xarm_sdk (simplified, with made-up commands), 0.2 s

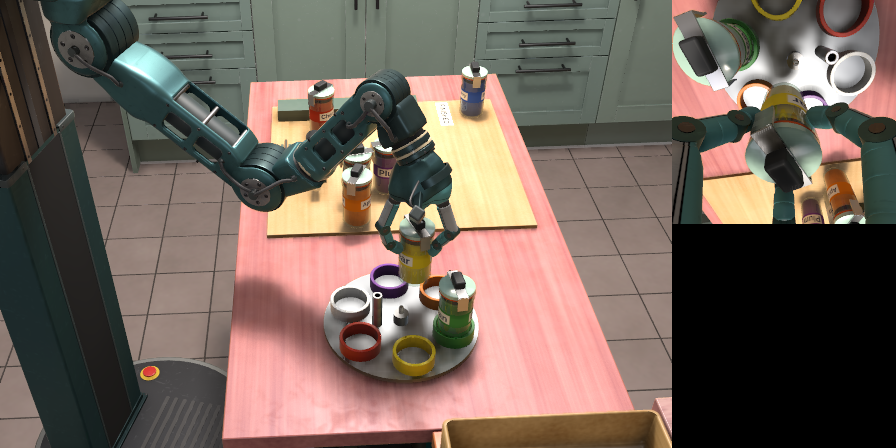R 604 -75 148, -1 1 -100, -91 42 1, 45, tips 0 -30 151, 27 15 151, -27 16 151. Base. Camera 721 -1075 962, -19 77 -61, 97 23 -2
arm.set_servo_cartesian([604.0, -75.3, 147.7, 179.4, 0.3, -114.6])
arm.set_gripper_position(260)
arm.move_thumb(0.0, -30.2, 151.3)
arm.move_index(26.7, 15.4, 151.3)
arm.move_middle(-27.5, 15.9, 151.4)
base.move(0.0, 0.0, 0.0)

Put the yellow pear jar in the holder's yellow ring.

arm.set_servo_cartesian([604.0, -130.4, 146.6, 179.4, 0.3, -120.0])
arm.set_gripper_position(175)
arm.move_thumb(0.0, -5.9, 140.0)
arm.move_index(-4.0, -1.8, 133.8)
arm.move_middle(3.5, -2.6, 133.9)
